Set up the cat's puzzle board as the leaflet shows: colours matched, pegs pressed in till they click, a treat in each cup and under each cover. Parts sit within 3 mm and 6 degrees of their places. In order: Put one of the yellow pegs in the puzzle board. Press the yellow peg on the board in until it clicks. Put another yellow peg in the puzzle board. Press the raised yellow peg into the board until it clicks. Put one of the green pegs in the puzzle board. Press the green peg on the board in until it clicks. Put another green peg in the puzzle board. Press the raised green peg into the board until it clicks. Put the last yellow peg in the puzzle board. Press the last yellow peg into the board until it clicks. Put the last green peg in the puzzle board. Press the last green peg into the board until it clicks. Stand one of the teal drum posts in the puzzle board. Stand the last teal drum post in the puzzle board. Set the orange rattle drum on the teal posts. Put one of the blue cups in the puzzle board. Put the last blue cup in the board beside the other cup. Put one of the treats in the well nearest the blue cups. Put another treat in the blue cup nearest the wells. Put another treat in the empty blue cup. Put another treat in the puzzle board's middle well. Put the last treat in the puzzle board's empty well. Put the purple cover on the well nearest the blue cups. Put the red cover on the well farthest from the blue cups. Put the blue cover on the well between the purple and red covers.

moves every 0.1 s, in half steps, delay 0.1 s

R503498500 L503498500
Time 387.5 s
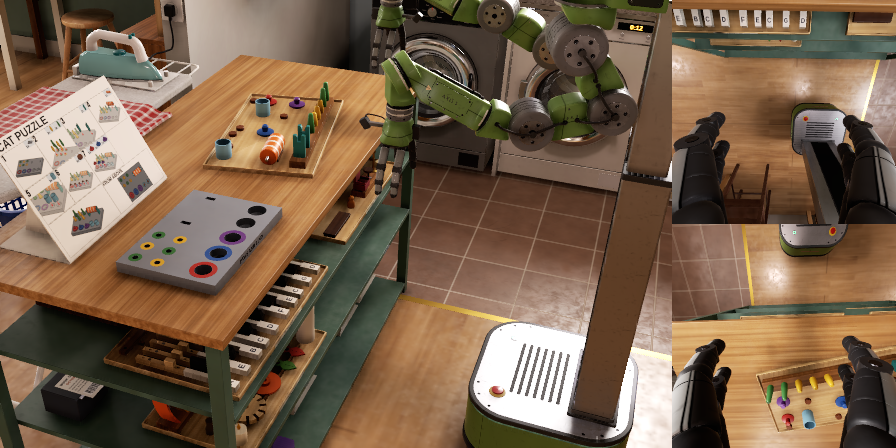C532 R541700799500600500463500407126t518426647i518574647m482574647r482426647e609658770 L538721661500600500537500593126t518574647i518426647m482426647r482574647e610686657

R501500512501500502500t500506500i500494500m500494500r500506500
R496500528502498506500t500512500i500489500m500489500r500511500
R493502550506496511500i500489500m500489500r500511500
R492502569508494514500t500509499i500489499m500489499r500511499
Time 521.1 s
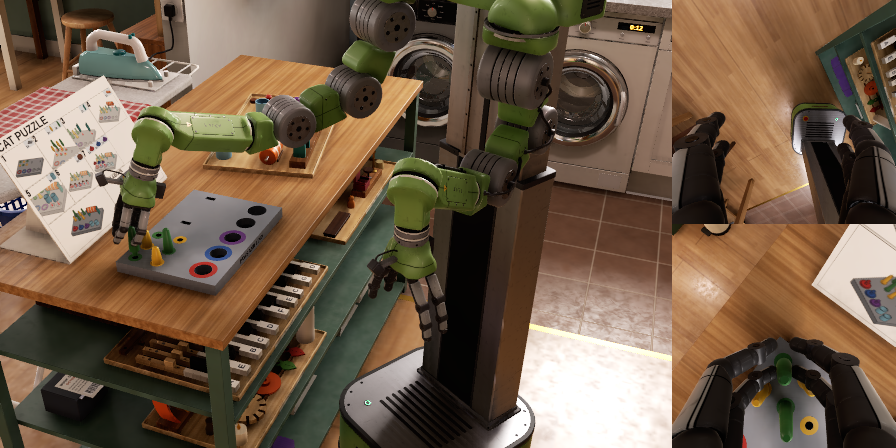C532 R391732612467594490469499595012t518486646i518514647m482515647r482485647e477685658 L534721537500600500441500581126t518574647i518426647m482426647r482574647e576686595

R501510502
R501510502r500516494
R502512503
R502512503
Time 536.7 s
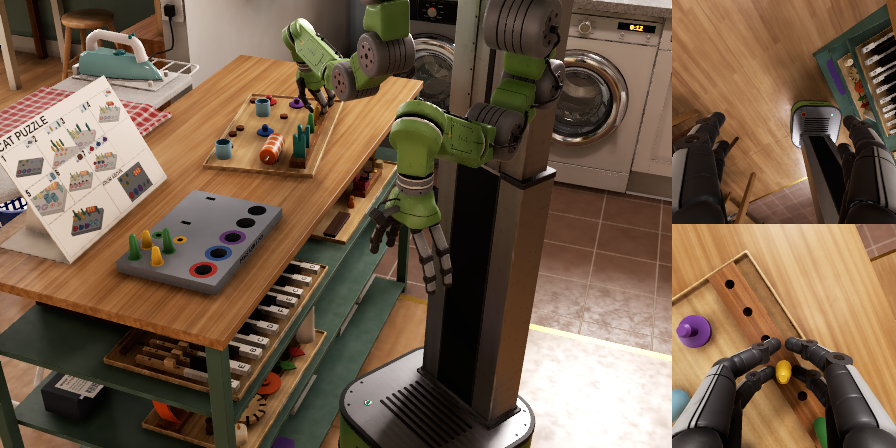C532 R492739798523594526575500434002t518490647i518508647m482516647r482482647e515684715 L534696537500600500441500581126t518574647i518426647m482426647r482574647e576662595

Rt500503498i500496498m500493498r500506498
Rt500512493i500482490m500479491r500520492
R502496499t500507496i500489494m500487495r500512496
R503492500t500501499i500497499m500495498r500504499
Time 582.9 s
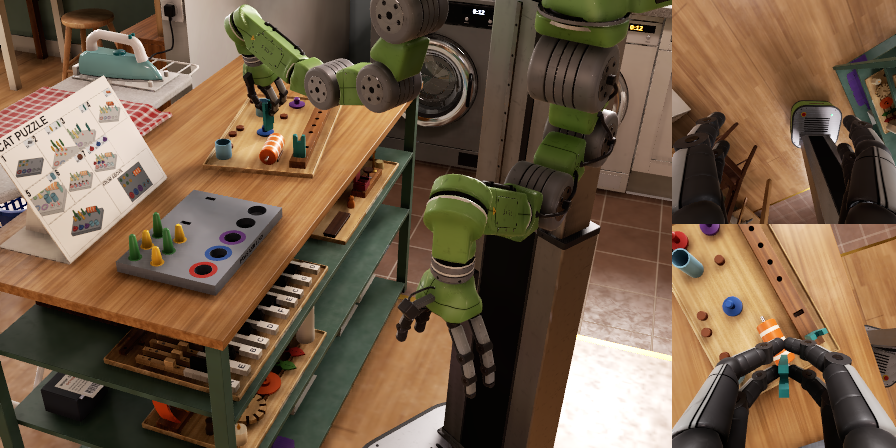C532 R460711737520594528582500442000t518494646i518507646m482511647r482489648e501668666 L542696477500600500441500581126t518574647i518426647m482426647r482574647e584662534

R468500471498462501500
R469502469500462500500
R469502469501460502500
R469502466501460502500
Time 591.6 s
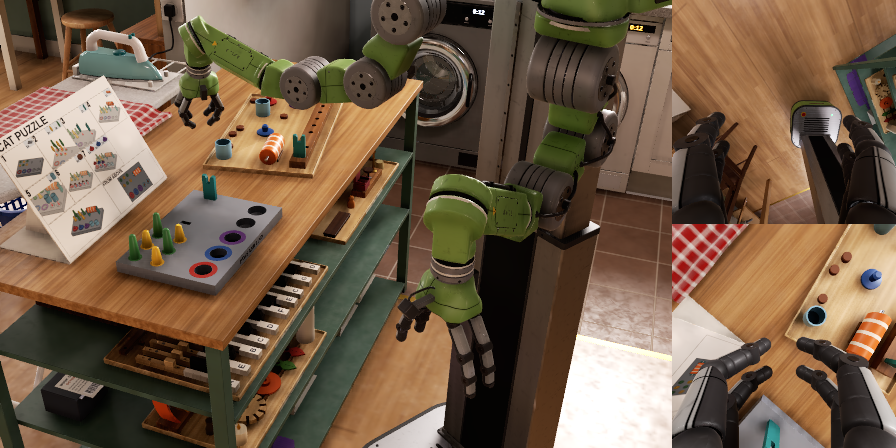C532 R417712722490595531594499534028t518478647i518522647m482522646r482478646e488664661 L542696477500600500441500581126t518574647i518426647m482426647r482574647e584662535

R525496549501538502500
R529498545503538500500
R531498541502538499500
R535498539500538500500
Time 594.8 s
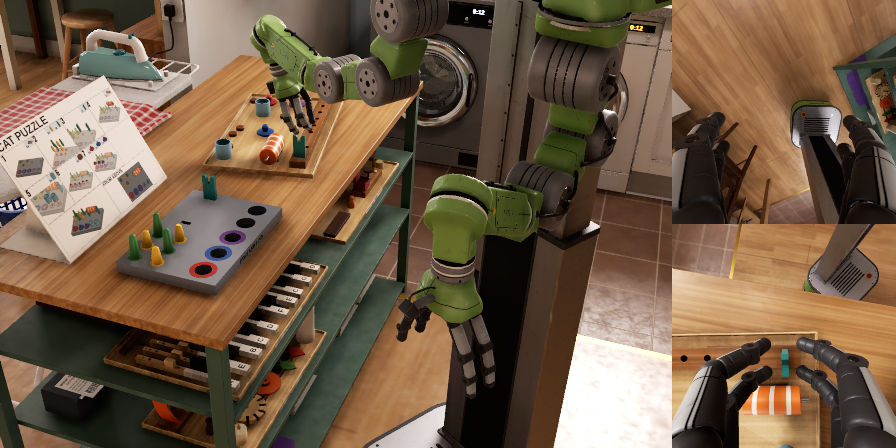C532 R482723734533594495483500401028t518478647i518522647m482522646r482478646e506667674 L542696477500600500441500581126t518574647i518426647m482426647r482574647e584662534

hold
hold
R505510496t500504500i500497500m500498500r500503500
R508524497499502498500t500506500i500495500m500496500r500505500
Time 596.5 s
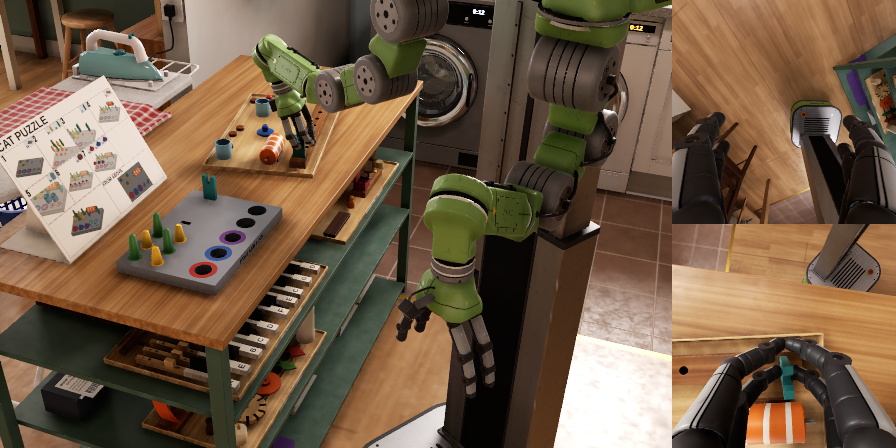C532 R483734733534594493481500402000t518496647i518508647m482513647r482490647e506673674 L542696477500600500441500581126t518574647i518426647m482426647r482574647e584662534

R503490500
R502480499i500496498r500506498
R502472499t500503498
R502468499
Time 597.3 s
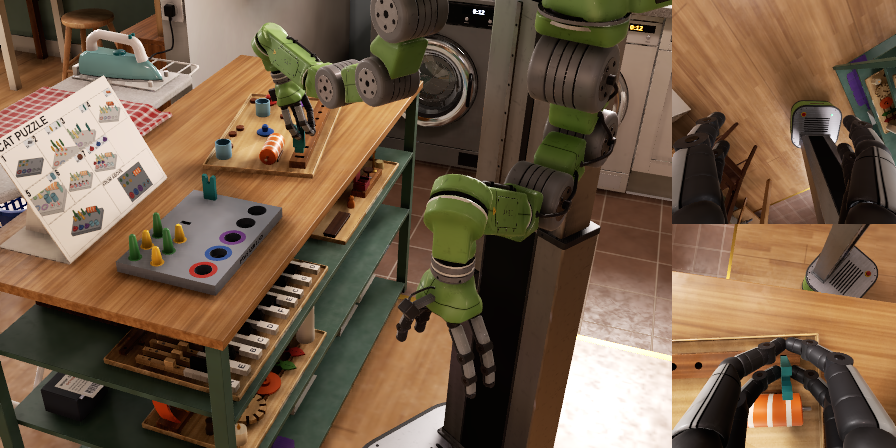C532 R483727733534594494481500402000t518496646i518509646m482512646r482490647e506670674 L542696477500600500441500581126t518574647i518426647m482426647r482574647e584662534

hold
R494480505501496502500
R483464510502490503500
R466458521505480504500t500502499
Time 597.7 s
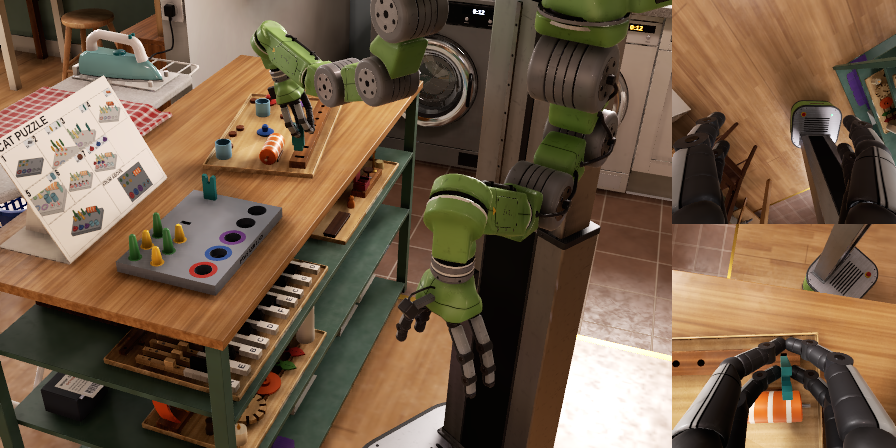C532 R482725734533594495483500401000t518496646i518509646m482512646r482490647e506669674 L542696477500600500441500581126t518574647i518426647m482426647r482574647e584662534

R452464529508472504500
R440468533509468506500i500497499
R431470532509466506500
R429472529509462506500
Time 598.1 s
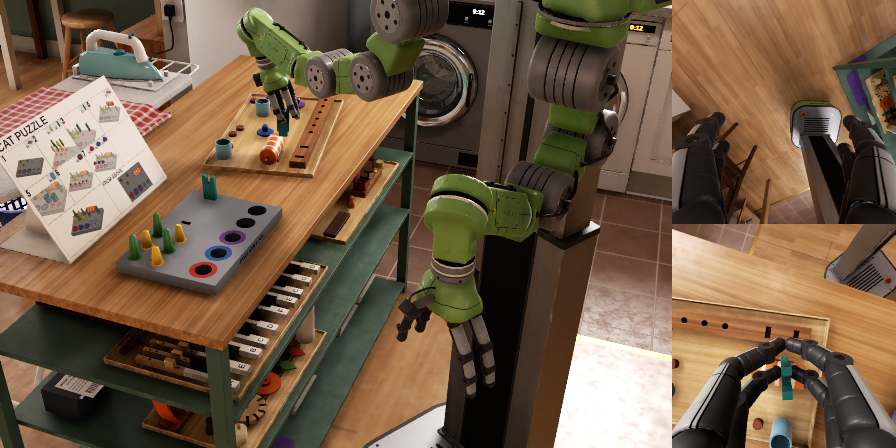C532 R471718740531595506503505400000t518496646i518509646m482512646r482490647e501665676 L542696477500600500441500581126t518574647i518426647m482426647r482574647e584662534

R430476523509462506500
R431478518509462506500
R430478513509462506500
R429480509509462506500
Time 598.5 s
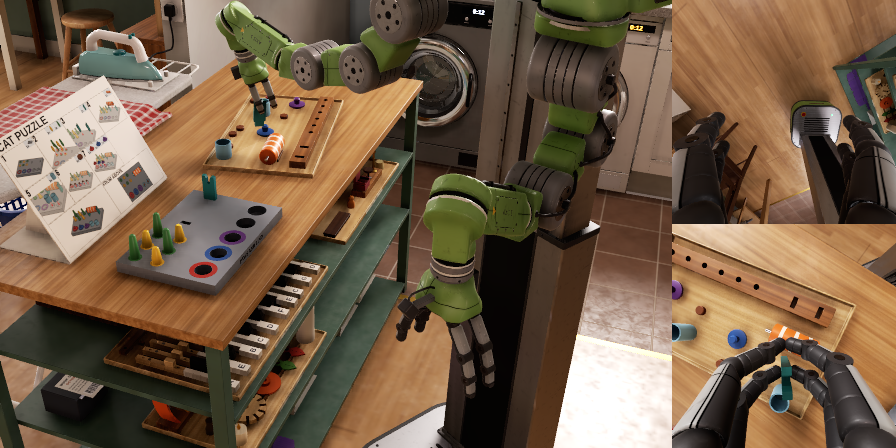C532 R455713745525595519530511405000t518496646i518509646m482512646r482490647e493661678 L542696477500600500441500581126t518574647i518426647m482426647r482574647e584662534

R430482503510460503500
R430482498510460503500
R431482495508462504500
R432484489507462502500
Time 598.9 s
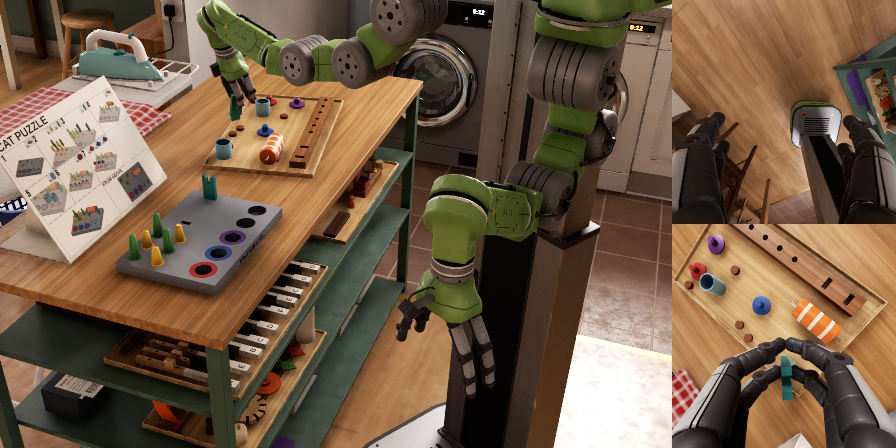C532 R439710746516594530555517418000t518496646i518509646m482512646r482490647e487657676 L542696477500600500441500581126t518574647i518426647m482426647r482574647e584662534

R432484486508460501500
R435484481508462501500
R436484476506462501500
R438486472506462501500
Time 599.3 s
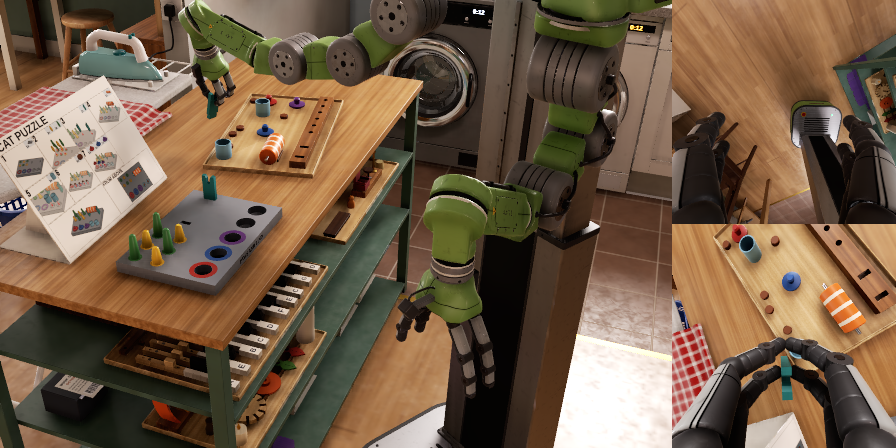C532 R424707744507592538575521437000t518496646i518509646m482512646r482490647e482655673 L542696477500600500441500581126t518574647i518426647m482426647r482574647e584662534

R441488469507462500500i500496498
R444490462507460500500
R446488458506460498500
R451490455506462498500
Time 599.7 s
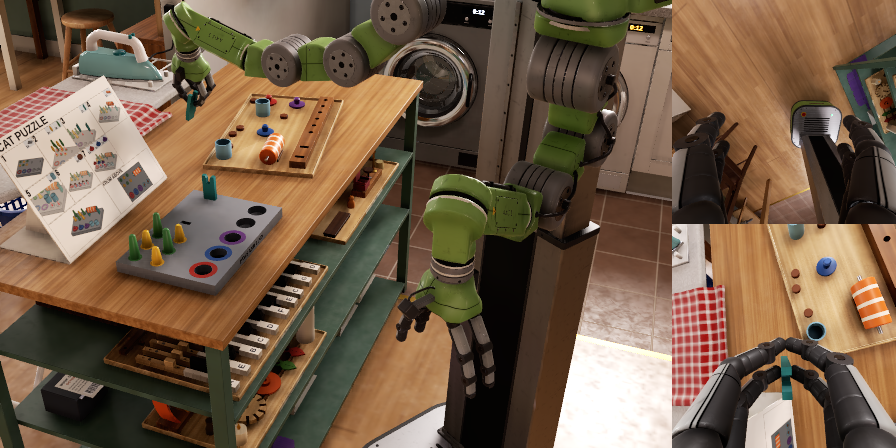C532 R411705737496590543590522462000t518496646i518508646m482512646r482490647e478655669 L542696477500600500441500581126t518574647i518426647m482426647r482574647e584662535

R451490452504462499500
R456492448504462499500
R458492444506462498500
R464496439505462496500
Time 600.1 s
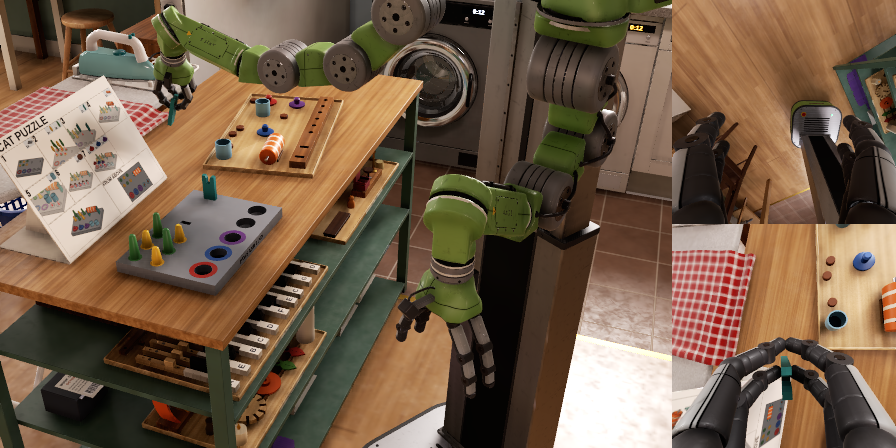C532 R400703726486589544597521489000t518496646i518508646m482512646r482490647e476656664 L542696477500600500441500581126t518574647i518426647m482426647r482574647e584662535

R467496437505462496500
R472498433504462495500
R478500431504462495500i500497499
R484502429504462495500
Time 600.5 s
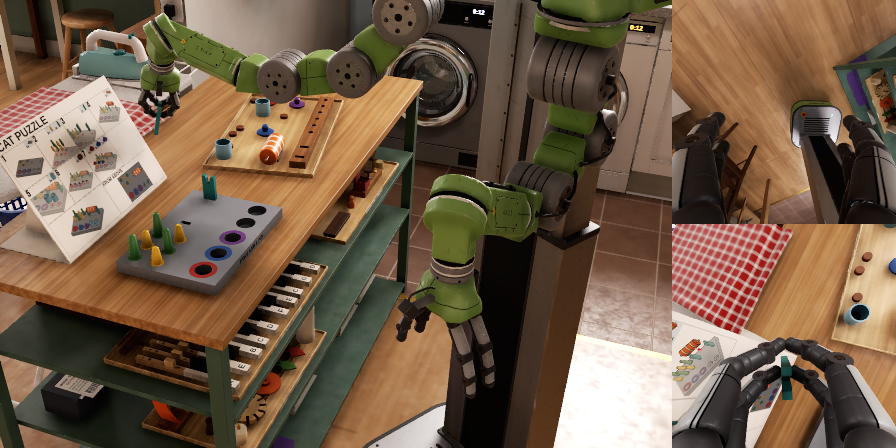C532 R392703713477588542597517517000t518496646i518508646m482512646r482490647e476659657 L542696477500600500441500581126t518574647i518426647m482426647r482574647e584662535

R487502427502462496500
R493504425502462496500
R501508422502462493500
R508510421502462493500
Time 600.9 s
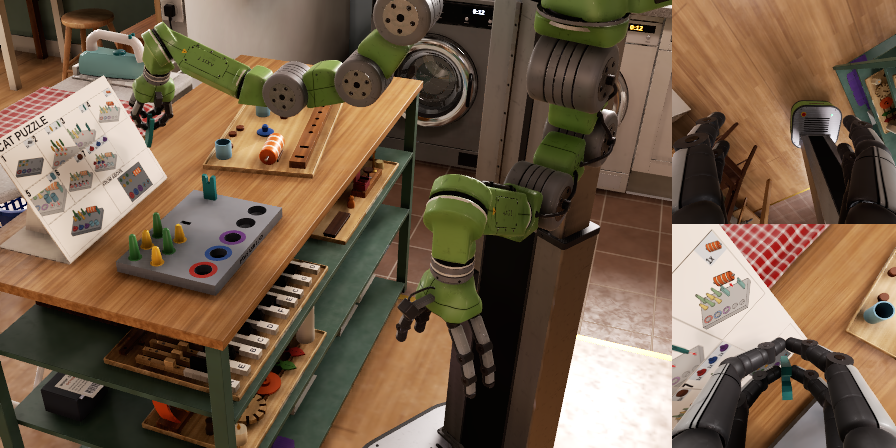C532 R389704697470588536589513544000t518496646i518509646m482512646r482490647e479664651 L542696477500600500441500581126t518574647i518426647m482426647r482574647e584662535

R514512419502462493500
R521516419501462492500
R528518418501462492500
R537522419500462490500
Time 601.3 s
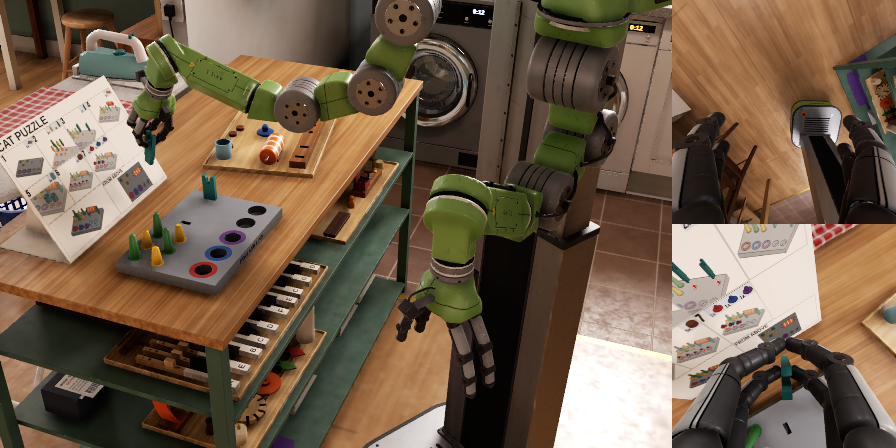C532 R392707680465589529574507567000t518496646i518509646m482512646r482490647e485669644 L542696477500600500441500581126t518574647i518426647m482426647r482574647e584662535

R544526419500462490500
R552532420500462490500
R559538422499464488500
R558542431497468490500
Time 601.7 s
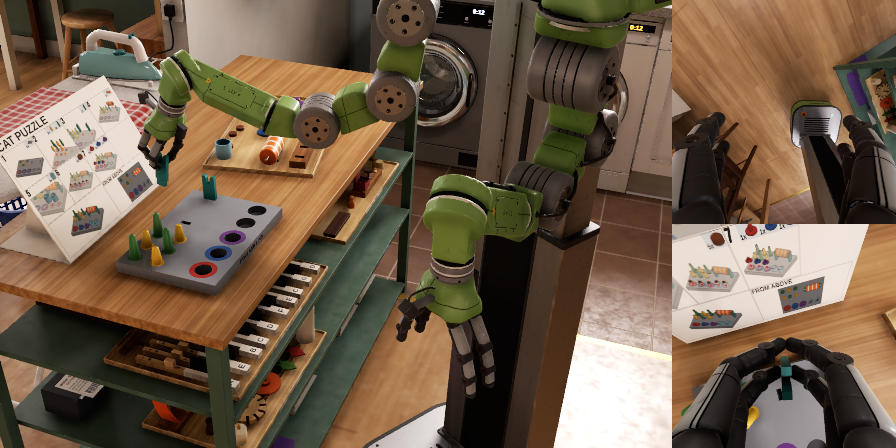C532 R401714662465592520553502585000t518496646i518509646m482512646r482490647e495676638 L542696477500600500441500581126t518574647i518426647m482426647r482574647e584662535

R552542446498474491500
R539542463500482493500
R527540477499488496500
R516532488498494497500
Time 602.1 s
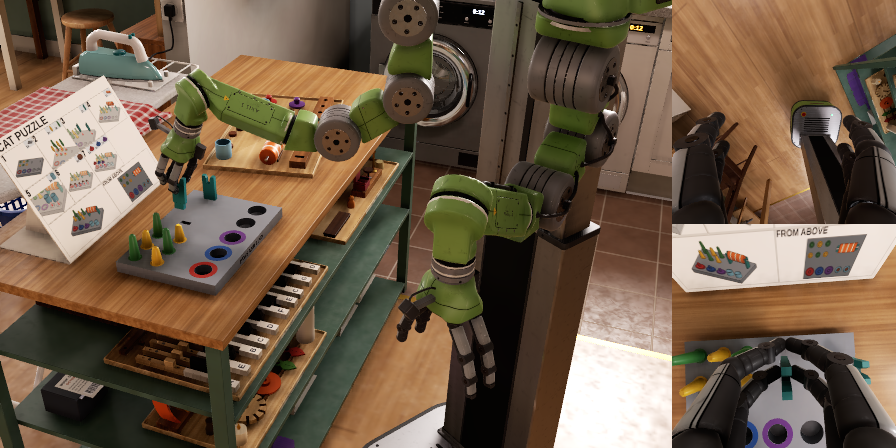C532 R410723652467594514538500593000t518496646i518509646m482512646r482490647e505681634 L542696477500600500441500581126t518574647i518426647m482426647r482574647e584662535

R509522496
R504510499
hold
hold
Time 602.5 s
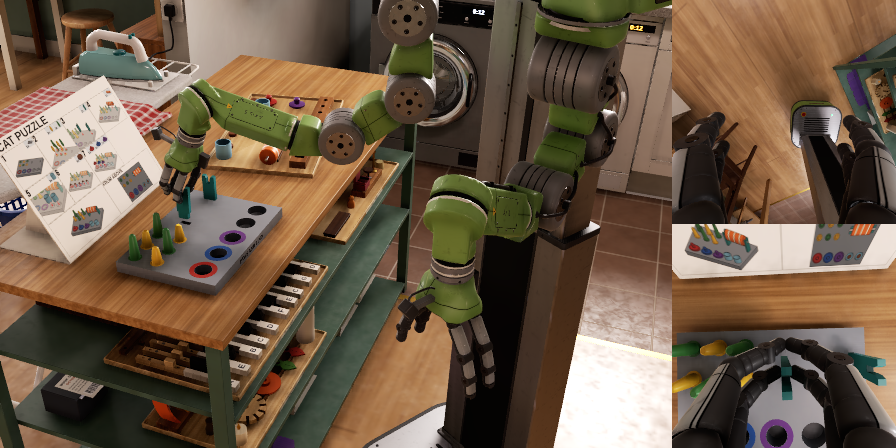C532 R412727650468594512536500593000t518496646i518509646m482512646r482490647e507683633 L542696477500600500441500581126t518574647i518426647m482426647r482574647e584662535

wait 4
R501498502
hold
hold
hold
R502506499504500499500i500496499
R501514494508500497500
R501514494
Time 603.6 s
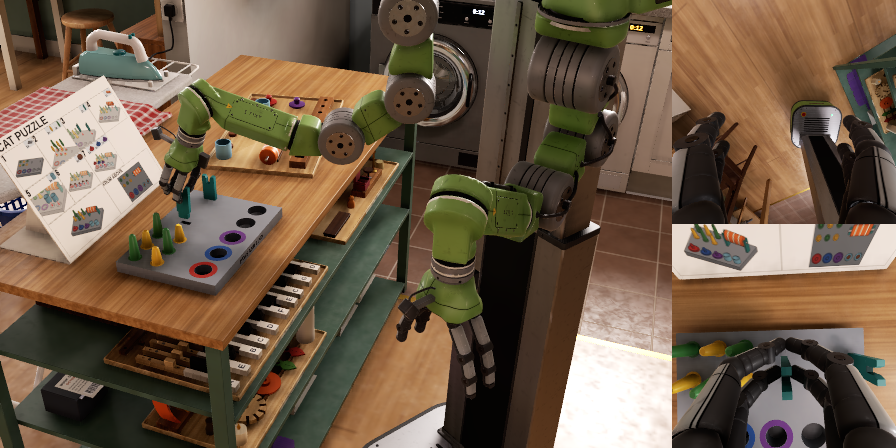C532 R411728650469594514536498593000t518496646i518509646m482512646r482490647e506683633 L542696477500600500441500581126t518574647i518426647m482426647r482574647e584662535

R502508499
R503506500
R503508500
R503508500
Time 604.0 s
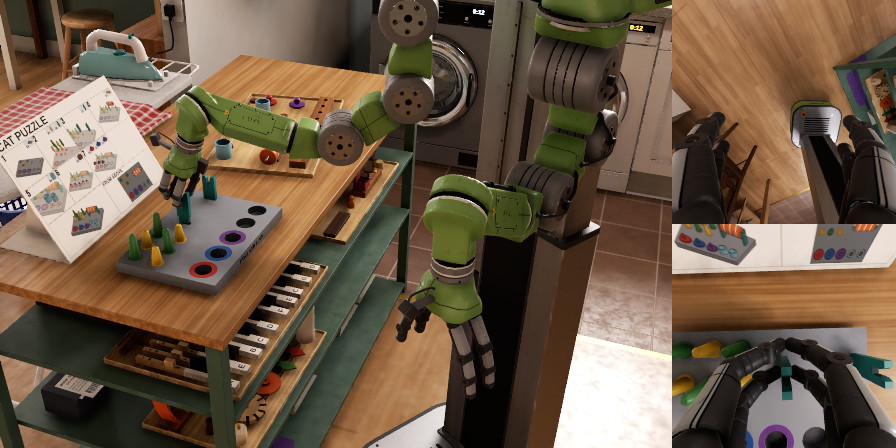C532 R411730650470594515536497593000t518496646i518508646m482512646r482490647e506683633 L542696476500600500441500581126t518574647i518426647m482426647r482574647e584662535

R503506500
hold
R502500499
hold
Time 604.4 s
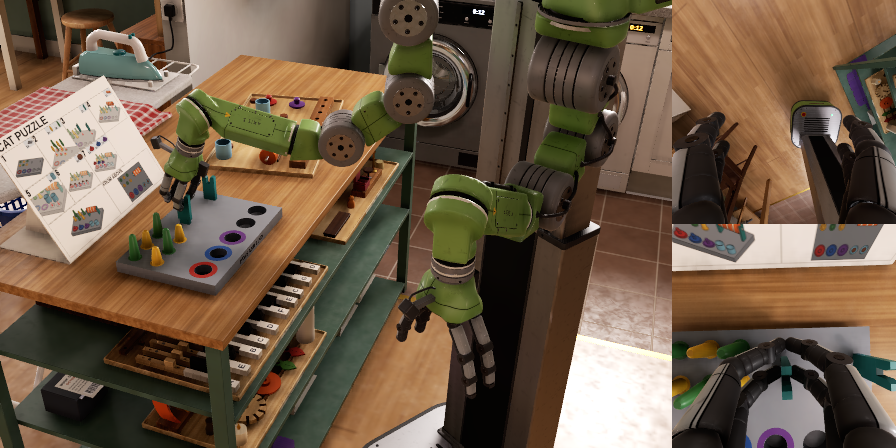C532 R411732650470594515536497593000t518496646i518508646m482512646r482490647e507683633 L542696477500600500441500581126t518574647i518426647m482426647r482574647e584662535

hold
hold
R503502500
R503506500
R501510502
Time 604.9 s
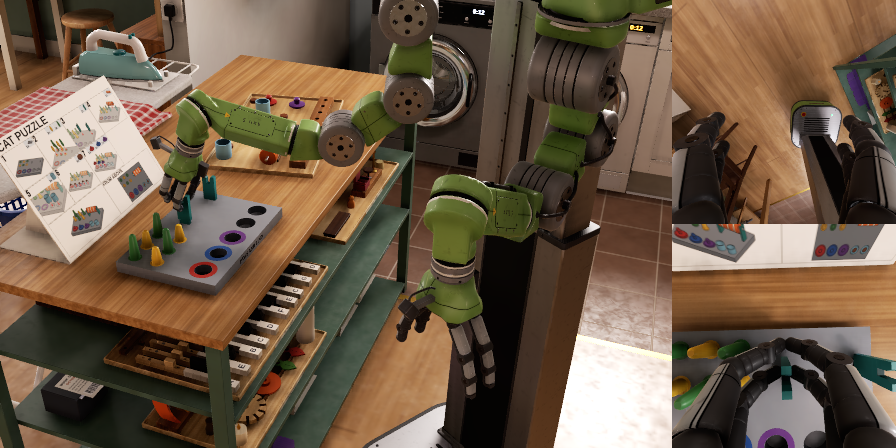C532 R411732650469594515536497593000t518496646i518508646m482512646r482490647e507684633 L542696477500600500441500581126t518574647i518426647m482426647r482574647e584662535

R501510502
R503506500
R503502500
hold
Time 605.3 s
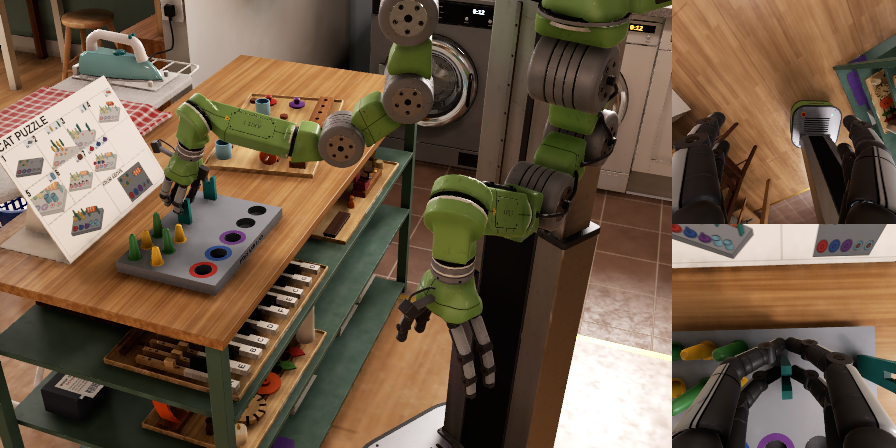C532 R411734650470594515536497593000t518496646i518508646m482512646r482490647e507684633 L542696477500600500441500581126t518574647i518426647m482426647r482574647e584662535

hold
Rt500499499i500500499m500498499r500502498
Rt500484502i500514502m500510501r500489501
Rt500468501i500529501m500524501r500474501
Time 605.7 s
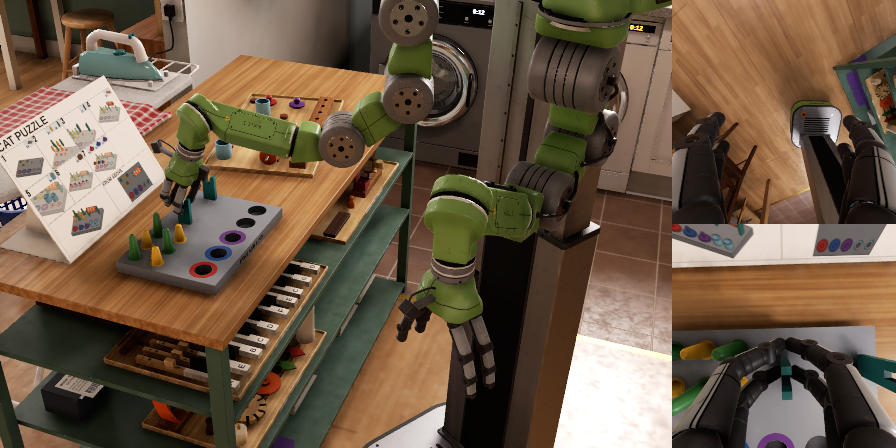C532 R411734650470594515536497593000t518495646i518509646m482512646r482490647e507684633 L542696477500600500441500581126t518574647i518426647m482426647r482574647e584662535

Rt500466500i500533500m500528500r500470500
Rt500476498i500524499
Rt500489499i500512499
hold
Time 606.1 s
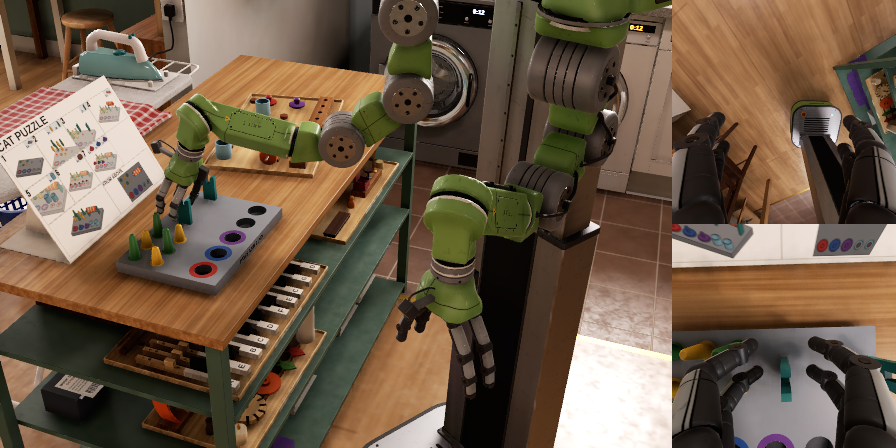C532 R411734650470594515536497593062t518461647i518538647m482537647r482463647e507684633 L542696477500600500441500581126t518574647i518426647m482426647r482574647e584662535

Rt500499500i500501500m500502500r500498500
Rt500501500
Rt500501500
R502496499
hold
R503496500
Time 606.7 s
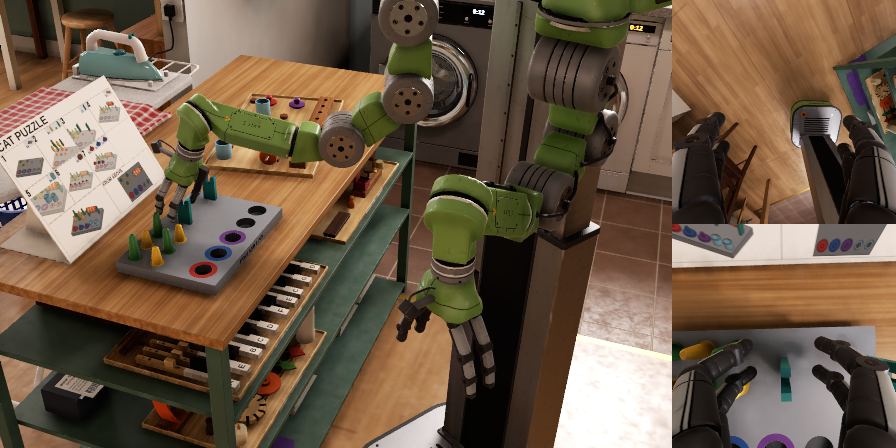C532 R411734650470594515536497593068t518458647i518542647m482542647r482458647e507684633 L542696477500600500441500581126t518574647i518426647m482426647r482574647e584662535

R503496500
R503490500
R503482500
R501466502
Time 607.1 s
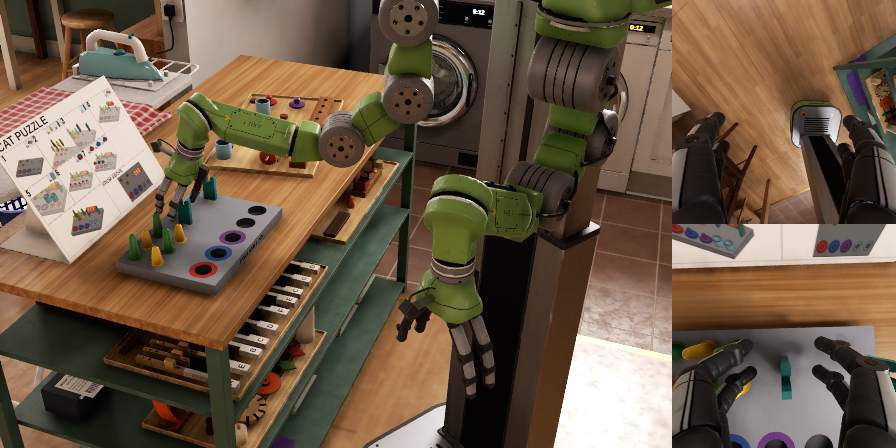C532 R411733650469594515536497593068t518458647i518542647m482542647r482458647e507684633 L542696477500600500441500581126t518574647i518426647m482426647r482574647e584662535

R501444502
R501436514502506499500
R500444540499514496500
R498460570497524492500
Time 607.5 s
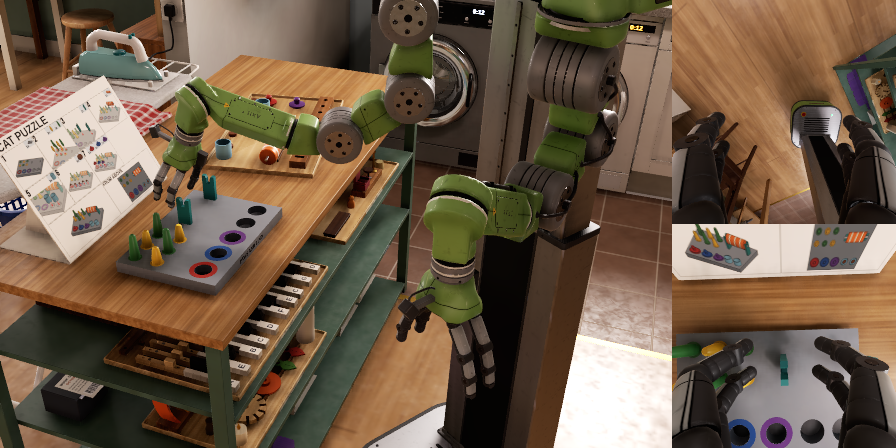C532 R411723651470594516537496593068t518458647i518542647m482542647r482458647e505681633 L542696477500600500441500581126t518574647i518426647m482426647r482574647e584662535

R499476594495532494500
R505490606494536492500
R512498612494538492500
R518502609495538494500
